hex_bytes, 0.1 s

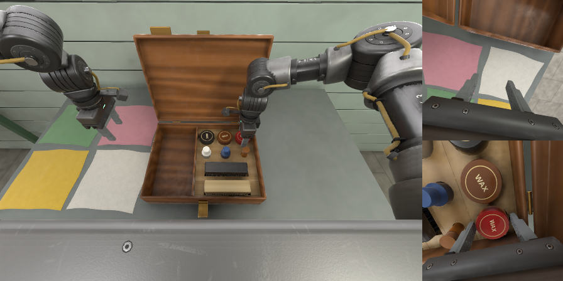R 134 560 380, 0 100 0, 1 0 100, 71. L -324 429 322, 0 100 0, -1 0 -100, 58. Base. Head 0 57. Camera 633, 0 84 54, 100 0 0

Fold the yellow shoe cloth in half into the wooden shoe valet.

80080080080080080048C800800800800800800785800800800800800
